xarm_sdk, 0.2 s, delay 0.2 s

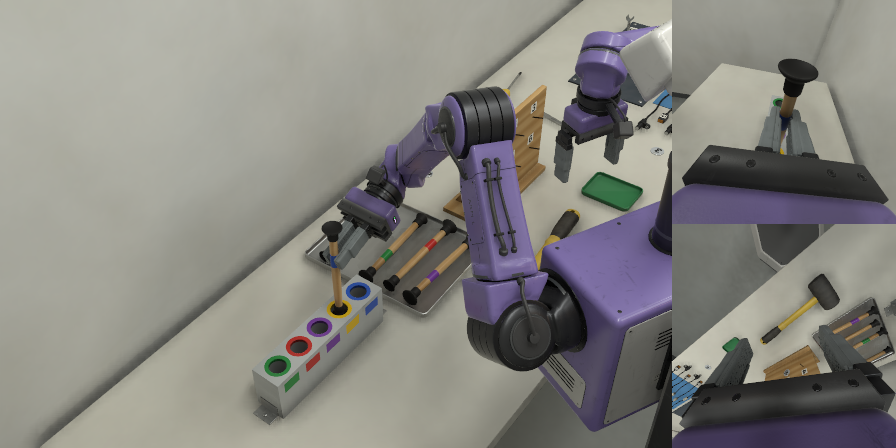R 347 -93 285, 0 0 -100, 0 100 0, 94. L 410 363 217, -39 85 -34, 91 42 0, 14. Base. Camera -570 746 1235, 69 -27 -67, -42 -91 -6
right.set_servo_cartesian([346.6, -92.9, 284.6, 180.0, 0.0, 179.9])
right.set_gripper_position(850)
left.set_servo_cartesian([410.3, 362.6, 216.7, -179.8, -70.0, 114.5])
left.set_gripper_position(129)
base.move(0.0, 0.0, 0.0)

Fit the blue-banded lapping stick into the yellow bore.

right.set_servo_cartesian([346.8, -92.7, 284.5, 180.0, 0.0, 179.9])
left.set_servo_cartesian([410.8, 362.7, 172.9, -179.8, -70.0, 114.5])
left.set_gripper_position(0)
